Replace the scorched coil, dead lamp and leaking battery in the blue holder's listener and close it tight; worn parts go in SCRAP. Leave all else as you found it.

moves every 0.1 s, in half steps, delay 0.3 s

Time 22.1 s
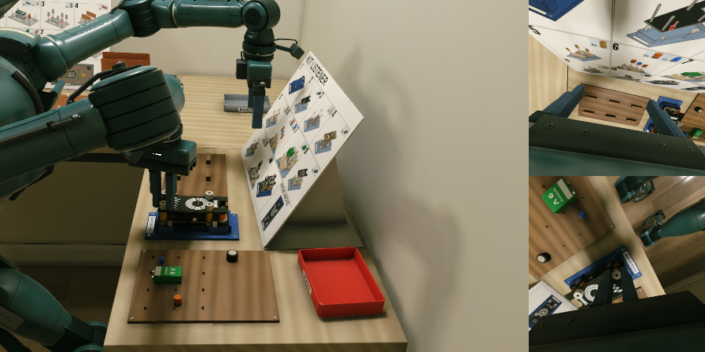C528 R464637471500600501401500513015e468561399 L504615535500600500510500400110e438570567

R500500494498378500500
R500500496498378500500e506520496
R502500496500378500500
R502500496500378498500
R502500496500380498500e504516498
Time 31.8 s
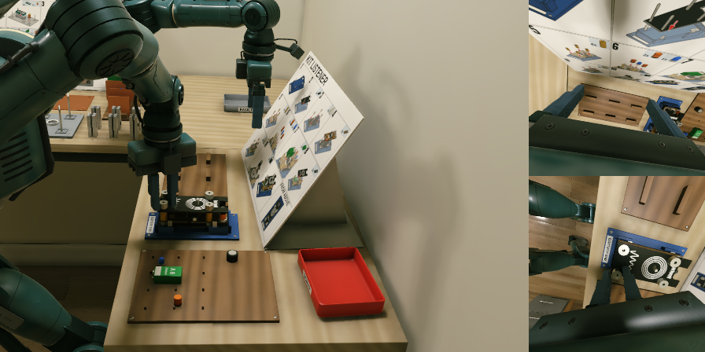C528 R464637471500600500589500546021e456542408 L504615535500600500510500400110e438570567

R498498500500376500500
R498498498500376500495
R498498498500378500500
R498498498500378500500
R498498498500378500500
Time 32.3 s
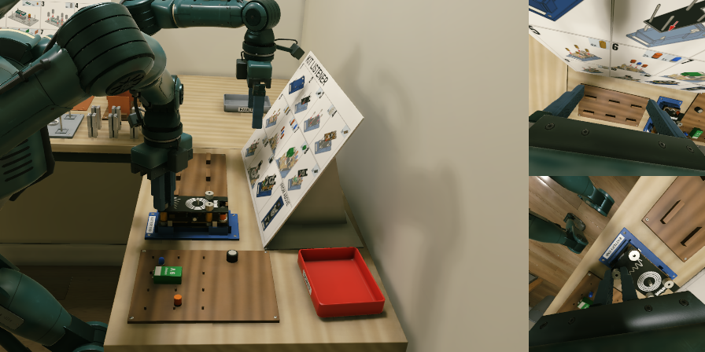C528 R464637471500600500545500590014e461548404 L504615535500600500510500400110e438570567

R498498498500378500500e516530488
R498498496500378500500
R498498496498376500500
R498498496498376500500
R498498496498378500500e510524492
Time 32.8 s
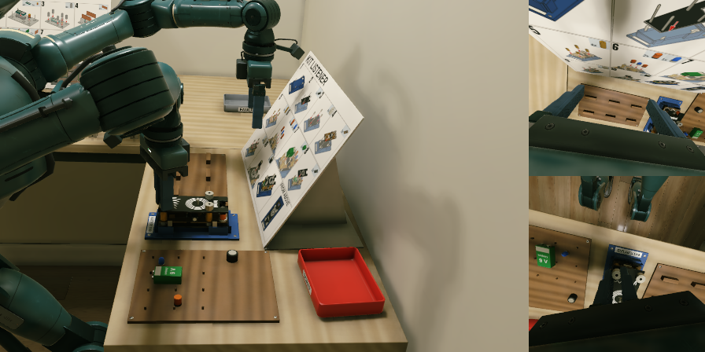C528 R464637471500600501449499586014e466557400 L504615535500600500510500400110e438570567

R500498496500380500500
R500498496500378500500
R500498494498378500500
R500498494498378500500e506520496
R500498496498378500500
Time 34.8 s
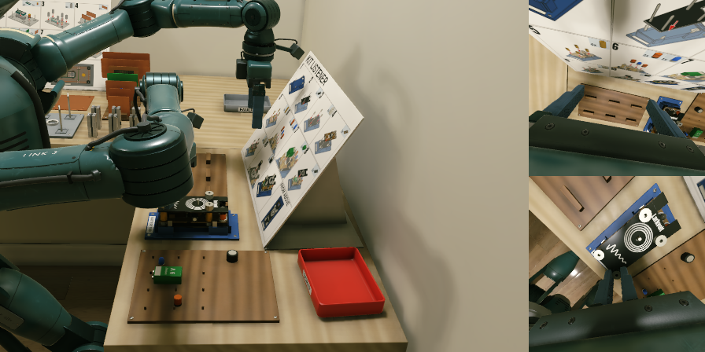C528 R464636471500600500593500463014e473578397 L504615535500600500510500400110e438570567

R549482449500598500500
R562494438500610500500
R564498434500612500500
R564500432500612500500e485492442
R564502432500614500500e483490446
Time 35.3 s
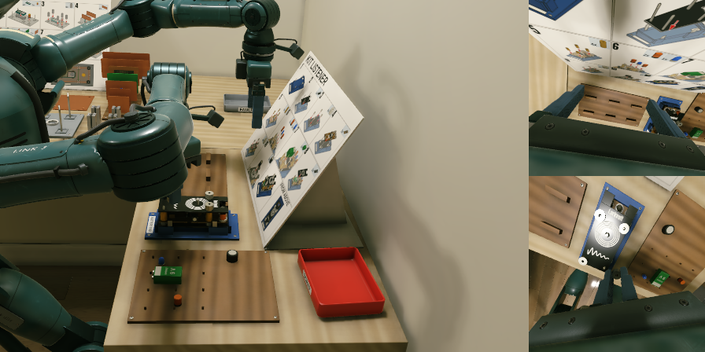C528 R468631466500600500570499428014e472573390 L504615535500600500510500400110e438570567

R560510440500614500500e485494456
R551522447500612500500e489502466
R539540461500612500500e495510476
R525554475500612500500e500516488
R514564486500602500500e504520496
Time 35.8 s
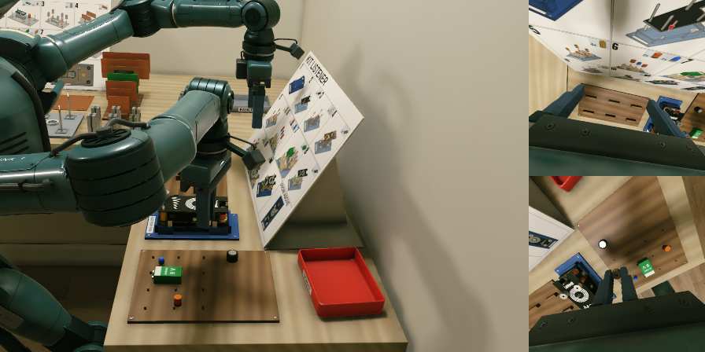C528 R487631447500600500463500407014e468571375 L504615535500600500510500400110e438570567

R506566494500586500500e506520502
R500552500500554500500e506518504
R498532502500524500500
R500514500
hold
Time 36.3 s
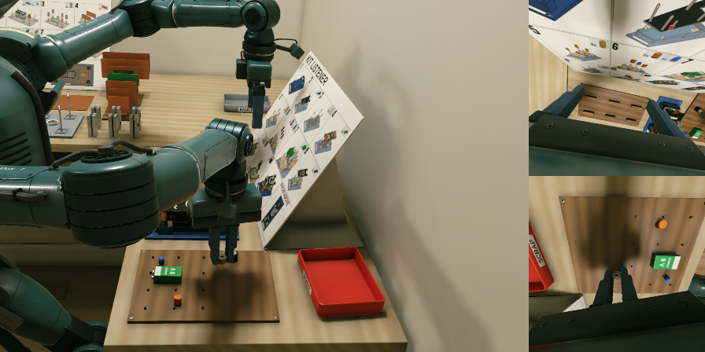C528 R493645441499600500403499475014e468575372 L504615535500600500510500400110e438570567

hold
hold
R500500500500500500510
hold
hold
hold
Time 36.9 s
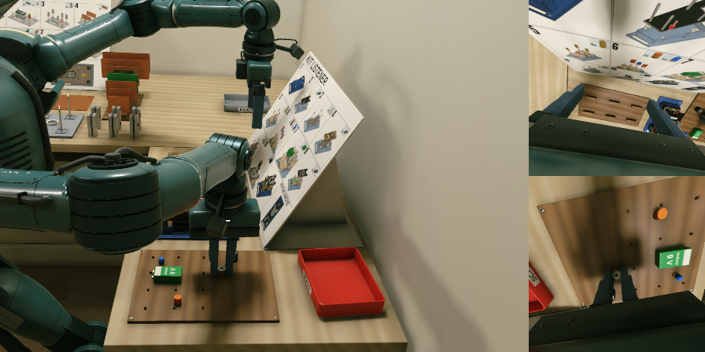C528 R493650441499600500401499486014e469577372 L504615535500600500510500400110e438570567

R500486500500516500500
R500460500500544500500
R498438504500572500500
R498430508500596500500
R495434520500610500500e491450520
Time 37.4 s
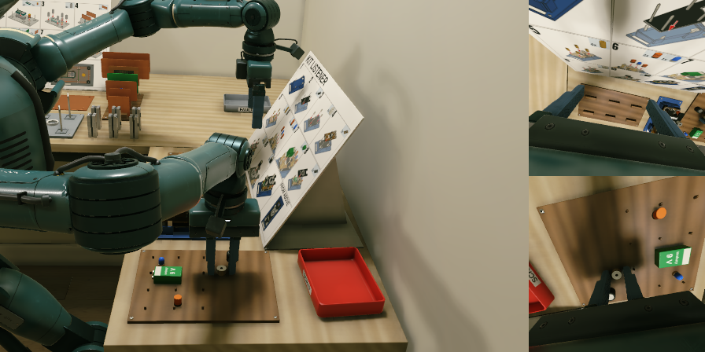C528 R493649441499600500401499490024e468577372 L504615535500600500510500400110e438570567

R493446532500616500500
R489462550500616500500
R486480566500616502500
R484492578500616502500
R484496584500616500500e500470582
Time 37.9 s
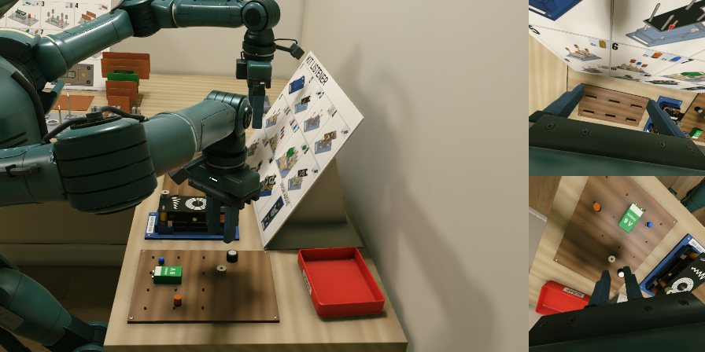C528 R492632445500600500428500570024e466566375 L504615535500600500510500400110e438570567

R482498586500618500500e494468586
R482500586500618500500
R482502584500616500500
R484504580502616500500
R486514564502604500500
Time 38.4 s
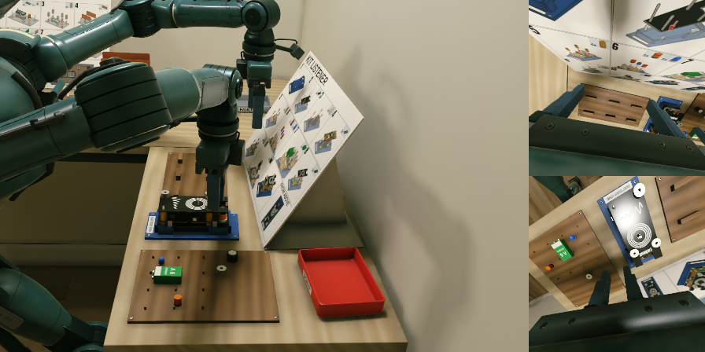C528 R488629465500600500526500596024e467558395 L504615535500600500510500400110e438570567

R493526536500584500500
R498526514500556500500
R500514504502526500500
hold
hold
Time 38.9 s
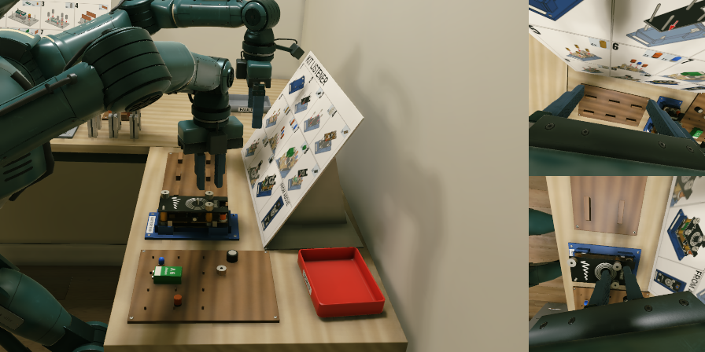C528 R484632482500600499594500533024e463555414 L504615535500600500510500400110e438570567

R500514500500502500500
R500526502500496500476
R500522502500454500500
R500508500500406500500
R500502498500384500500
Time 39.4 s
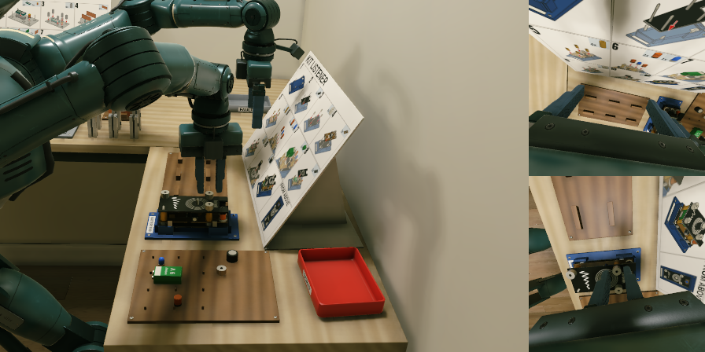C528 R484634483500600500598499522024e463555415 L504615535500600500510500400110e438570567

R500502498500378498500
R500502500500378498500
R500502500500378500500
R500502500500378500500
R500502500500378500500e508518494
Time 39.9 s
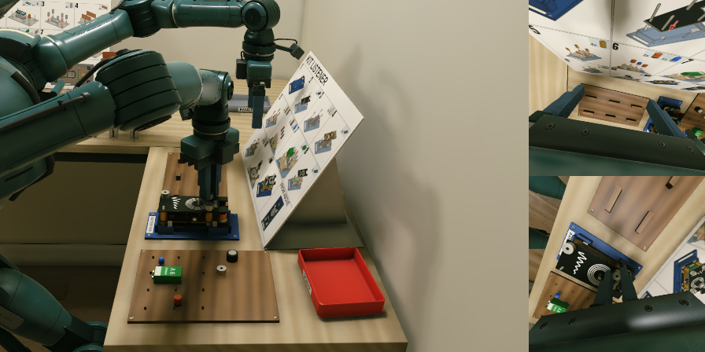C528 R484638483500600501555499584014e467562413 L504615535500600500510500400110e438570567

R500502500500378498500
R500502500500378498500
R500502500500378500500
R500502500500378500500
R500502500500378500500
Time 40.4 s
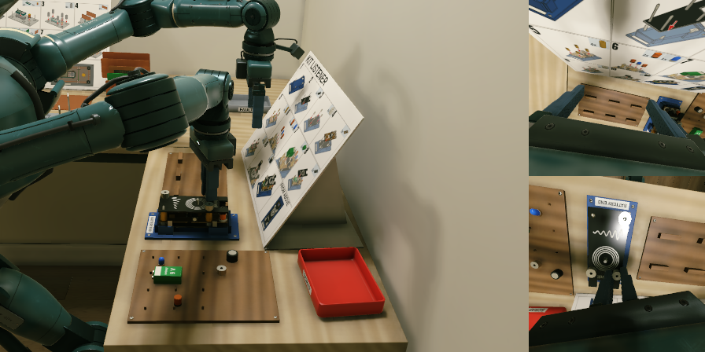C528 R484638483500600500448500586014e470568411 L504615535500600500510500400110e438570567

R500502500500378500500
R500502500500378500500
R500502500500380500500
R500502500500380500500e502510498
R500502500500378500500
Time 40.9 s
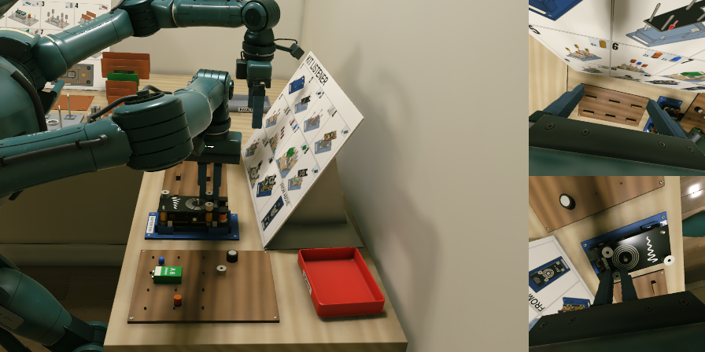C528 R484638483500600500400500491014e472573410 L504615535500600500510500400110e438570567

R498502500500378500500
R498502500500378500500
R498502498500378500500
R498502498500378500500
R498502498500378500500
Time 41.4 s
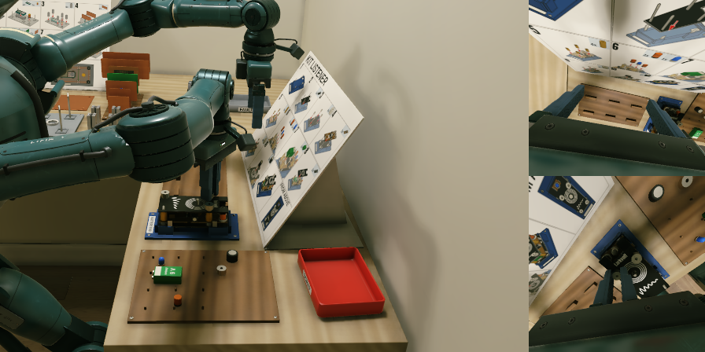C528 R484638483500600500464499407014e472577410 L504615535500600500510500400110e438570567

R498502498500382500500
R500502498500402500500
R500502498500438500510
R500502498500512500507
R500500500500582500500e498488502
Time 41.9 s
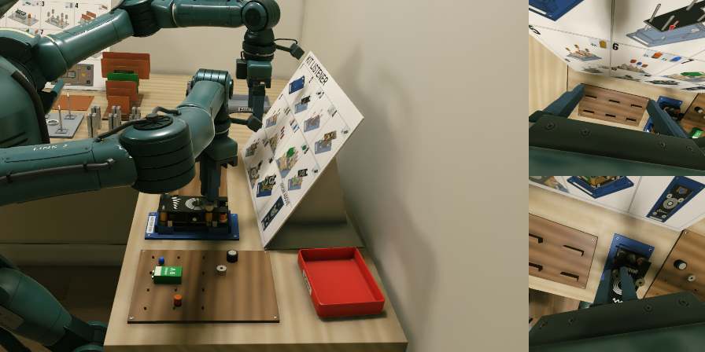C528 R484638483500600500567500426014e473581409 L504615535500600500510500400110e438570567

R500498500500614500500
R498498500500622500500
R500500500500622500500
R500500500500622500500
R500500500500622502500e496482498
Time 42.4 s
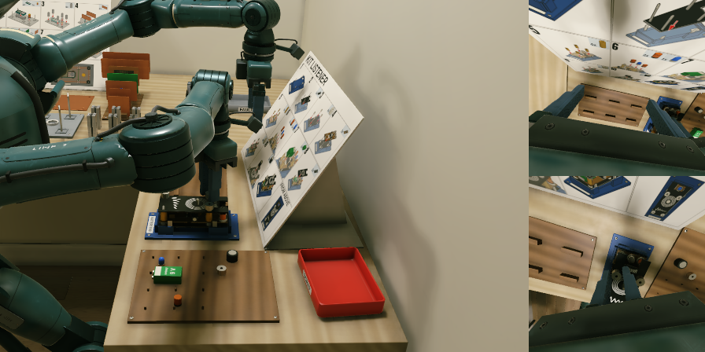C528 R484638483500600500548499412021e473580409 L504615535500600500510500400110e438570567

R500500500500622502500
R500500502500622500500
R500500500500620500500
R498500500500620500500
R500500500500622500500
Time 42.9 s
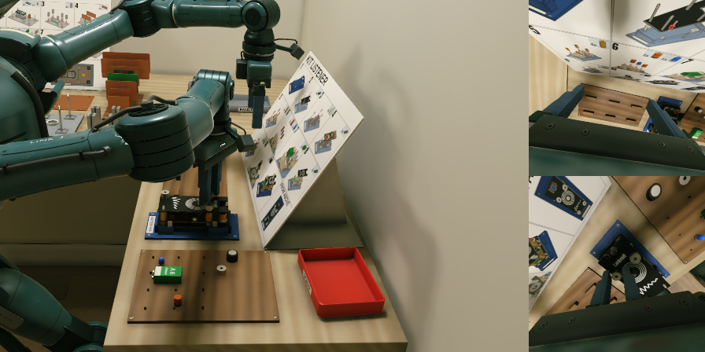C528 R484638483499600500451499413021e472576410 L504615535500600500510500400110e438570567

R500500500500622500500
R500500500500622500500
R500500500500622500500
R500500500500622500500e492474506
R500500500500620500500
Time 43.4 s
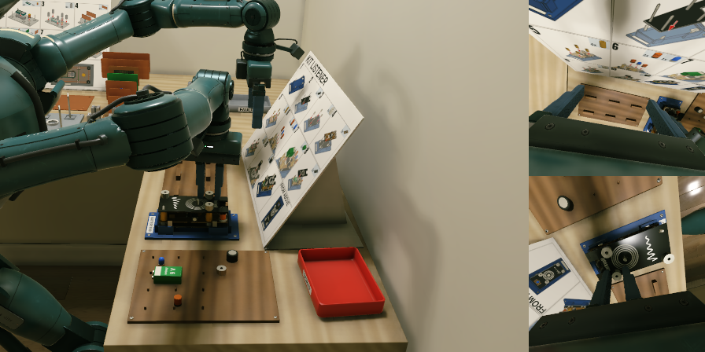C528 R484638483500600500401500516021e471572410 L504615535500600500510500400110e438570567

R500498500500622500500
R500500500500622502500
R500500500500622500500
R500500500500622500500
R500500502500620500500
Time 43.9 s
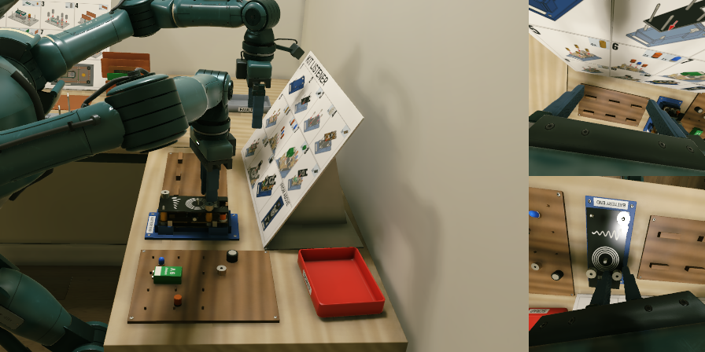C528 R484638483500600500471500596021e469567411 L504615535500600500510500400110e438570567

R500500500500622500500
R500500500500618500500e484472514
R500500500500596500500
R500500500500562500490
R500500500500488500500
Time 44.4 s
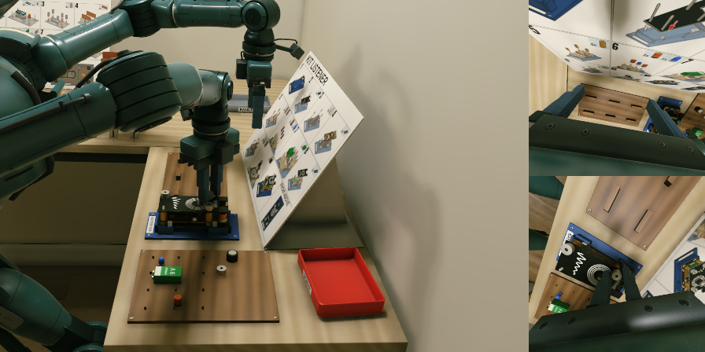C528 R484638483501600500574500568021e466561414 L504615535500600500510500400110e438570567

R500500500500418500500
R500500500500384502500
R500500500500380500500
R500500500500380500496
R500500500500378500505
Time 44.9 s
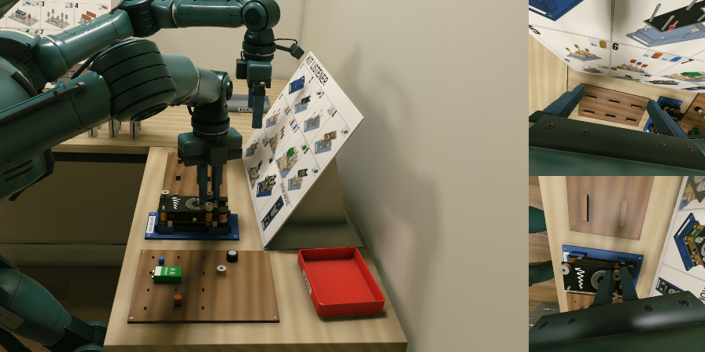C528 R484638483501600500585499552014e466559415 L504615535500600500510500400110e438570567

R500500500500378500500
R500500500502378500500e508518492
R500500500502378500500
R500500500500378500500
R500500500500380500500
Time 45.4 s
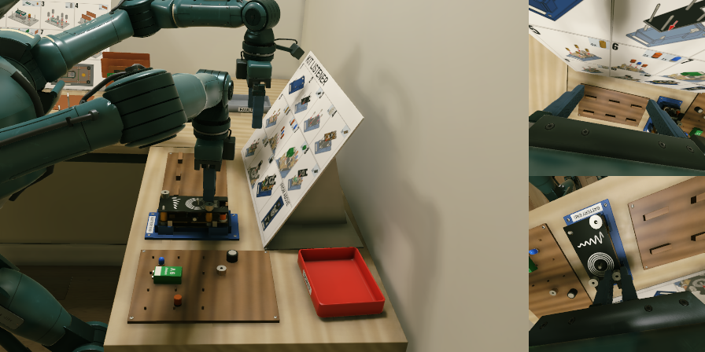C528 R484638483500600500491500600014e469567412 L504615535500600500510500400110e438570567

R500500500502378500500
R500500500502378500500
R500500500500378500500
R500500500500378498500
R500500500500378498500e502508498
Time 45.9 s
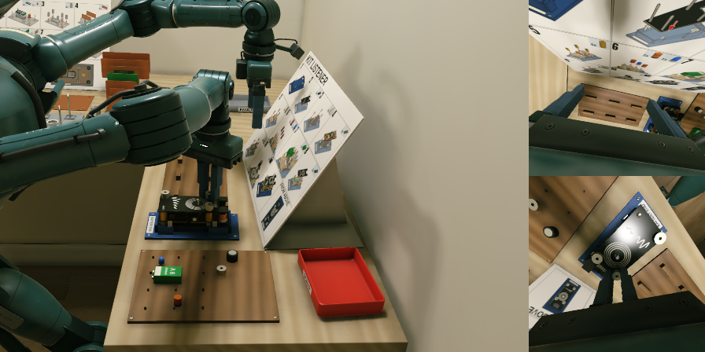C528 R484638483500600500411500546014e471572410 L504615535500600500510500400110e438570567

R500500500500378500500
R500500500500380500500
R500500498500380500500
R500500498500378500500
R500500498500378500500
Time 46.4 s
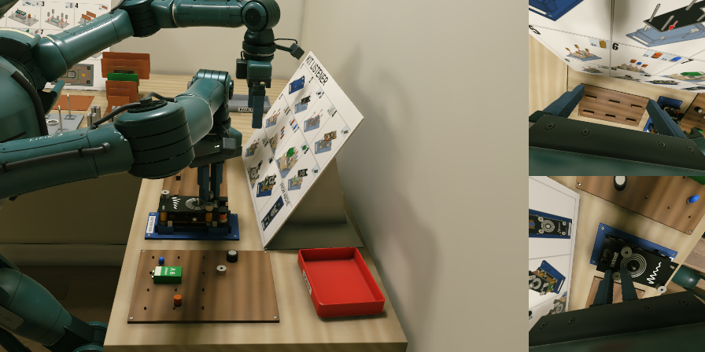C528 R484638483500600500428500431014e472576410 L504615535500600500510500400110e438570567

R500500498500378500500
R500500498500378500500
R500500498500382500500
R500500498500404500500
R500500498500430500500
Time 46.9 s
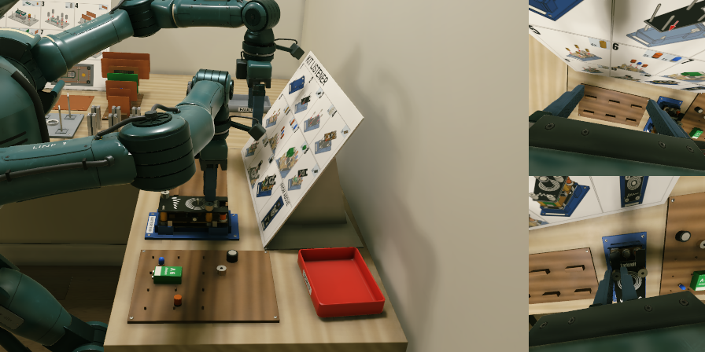C528 R484638483500600500530500405014e473580409 L504615535500600500510500400110e438570567

R500500498500462500500
R500500498500486500500
hold
hold
R500500498500550500510e498488498
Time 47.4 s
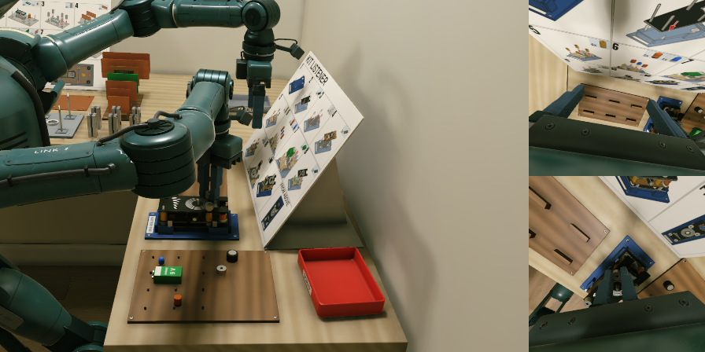C528 R484638483500600500588500452014e473582409 L504615535500600500510500400110e438570567

R500500498500600500507
R500500500500622500500
R500500500500624500500
R500500500500622500500
R498500500500622500500
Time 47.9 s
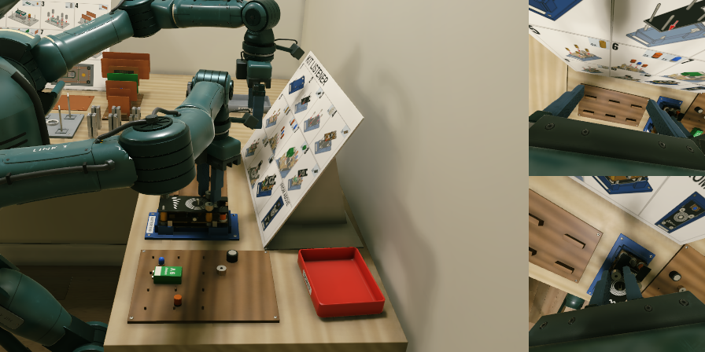C528 R484638483500600500567500426022e473580409 L504615535500600500510500400110e438571567

R498500502500622502500
R500500500500620502500
R500500500500620500500e496480500
R500500500500622500500
R500498500500622500500
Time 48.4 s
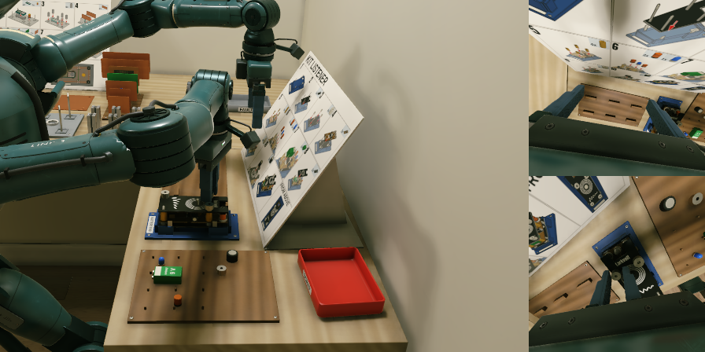C528 R484638483500600500461499408021e472578410 L504615535500600500510500400110e438570567

R500500500500622500500
R500500500500620500500
R500500502500622500500
R500500500500622500500
R500500500500622500500e492476504
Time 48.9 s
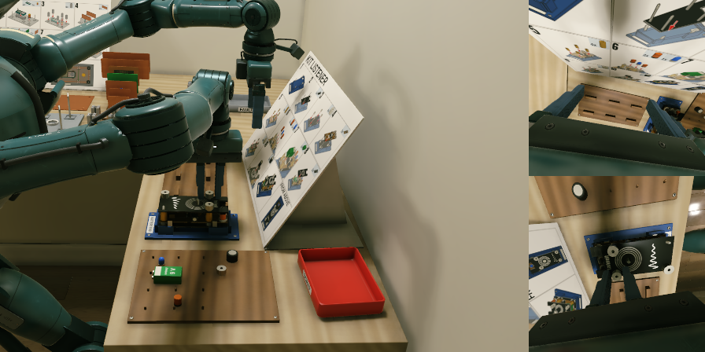C528 R484638483500600500400500494021e471573410 L504615535500600500510500400110e438570567

R500500500500622500500
R500498500500622502500
R500500500500622502500
R500500500500622500500
R500500502500622500500
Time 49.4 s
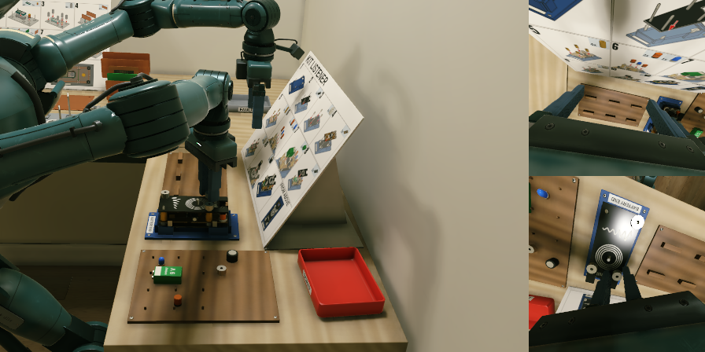C528 R484638483500600500451500587021e470568411 L504615535500600500510500400110e438571567

R500500500500622500500
R500500500500620500500e486470514
R500500500500616500500
R500498500500598500500
R500500500500562502490
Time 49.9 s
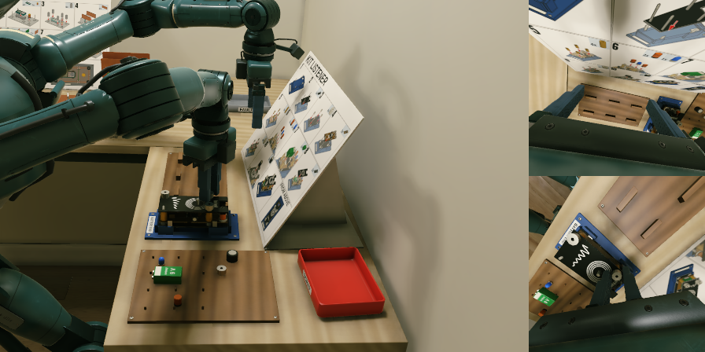C528 R484638483500600500547500588021e467563413 L504615535500600500510500400110e438570567

R500500500500488502500
R500500500500418500500
R500500500500384500500
R500500500500378498500
R500500500500378498495
